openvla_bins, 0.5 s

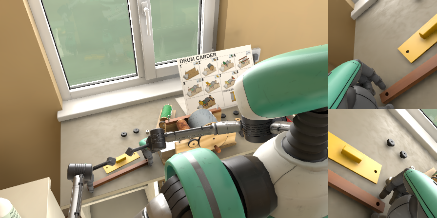R -67 212 1054, 6 80 59, -44 -51 74, 16, tips 15 25 125, 15 69 125, 7 43 74, -10 40 66, -21 39 59. L -282 291 960, 4 81 59, 47 50 -73, 17, tips 15 -24 124, 16 -69 126, 7 -44 74, -10 -40 66, -21 -39 59. Base. Camera 1655, -5 -80 -59

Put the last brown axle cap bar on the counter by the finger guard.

127 98 107 128 129 129 43 128 128 128 128 128 128 128 128 128 128 128 128 128 128 128 128 101 109 128 129 129 45 128 128 128 128 128 128 128 128 128 128 128 128 128 128 128 128 128 128
